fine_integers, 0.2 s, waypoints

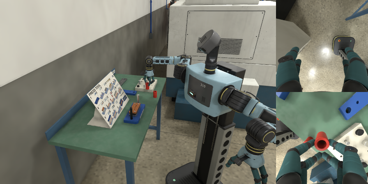R 110 -614 983, 0 0 -100, 11 -99 0, 27, tips 18 -22 131, 19 21 131, -19 6 126, -19 -6 126. L 298 480 1082, 0 0 -100, 0 -100 0, 112, tips 19 66 131, 19 -66 131, -19 -66 131, -19 66 131. Base. Camera 892 756 1738, -39 -79 -47, -89 45 -3
11035,-61365,98322,31333,1654,-43,2735,1834,-2206,13056,1857,2148,13092,-1857,560,12624,-1857,-590,12619,29753,47992,108156,-31401,4,8,11170,1859,6608,13105,1857,-6608,13104,-1857,-6607,13105,-1857,6610,13104,0,0,0

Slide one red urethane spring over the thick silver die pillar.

15581,-57645,100908,31187,2603,10,1278,1839,-628,12514,1857,-450,11992,-1857,-345,12120,-1857,315,12118,29793,48010,108134,-31416,3,15,11170,1859,6610,13104,1857,-6608,13104,-1857,-6608,13104,-1857,6614,13101,-8,12,2
